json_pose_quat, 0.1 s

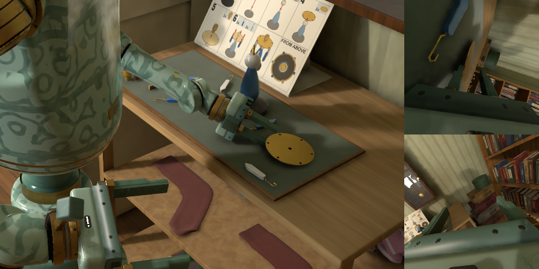R 358 -391 1085, 87 49 -7, 46 -85 -25, 110. L 429 314 776, 94 -10 -32, 32 -4 95, 37. Base. Camera 513 -1007 1656, -15 81 -56, 98 21 4
{"right": {"position": [0.358, -0.391, 1.085], "rotation": [0.254, -0.725, -0.097, -0.633], "gripper": 0.110}, "left": {"position": [0.429, 0.314, 0.776], "rotation": [0.432, 0.606, 0.543, 0.390], "gripper": 0.037}, "base": [0.000, 0.000, 0.000]}

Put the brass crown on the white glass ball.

{"right": {"position": [0.359, -0.391, 1.085]}, "left": {"position": [0.432, 0.314, 0.776], "rotation": [0.434, 0.604, 0.542, 0.391], "gripper": 0.012}}
